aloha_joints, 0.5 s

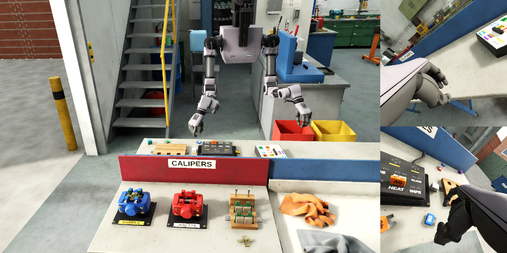R joints 12 3 85 -21 -69 42, 540 -353 56, 0 0 -100, 78 -63 0, 24, tips 16 19 108, 23 73 109, 5 44 74, -11 40 66, -27 37 59. L joints 11 0 97 -12 -68 18, 555 307 112, 9 2 -100, -95 -30 -9, 20, tips 14 -29 124, 22 -64 125, 5 -64 125, -11 -40 66, -27 -38 59. Torso joints 604. Base. Camera 2066 -407 884, -89 1 -45, 2 100 -3
[0.196, 0.001, 1.698, -0.214, -1.189, 0.311, 0.21, 0.014, -0.029, 0.124, 0.022, -0.064, 0.125, 0.005, -0.064, 0.125, -0.011, -0.040, 0.066, -0.027, -0.038, 0.059, 0.217, 0.046, 1.479, -0.375, -1.198, 0.730, 0.25, 0.016, 0.019, 0.108, 0.023, 0.073, 0.109, 0.005, 0.044, 0.074, -0.011, 0.040, 0.066, -0.027, 0.037, 0.059, 0.604, 0.000, 0.000, 0.000]

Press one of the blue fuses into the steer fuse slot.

[0.196, 0.000, 1.697, -0.218, -1.189, 0.311, 0.22, 0.014, -0.029, 0.124, 0.022, -0.064, 0.125, 0.005, -0.065, 0.125, -0.012, -0.040, 0.065, -0.027, -0.038, 0.059, 0.216, 0.047, 1.480, -0.371, -1.198, 0.730, 0.25, 0.016, 0.019, 0.108, 0.024, 0.073, 0.109, 0.005, 0.044, 0.074, -0.012, 0.040, 0.066, -0.027, 0.038, 0.059, 0.604, 0.000, -0.001, -0.002]
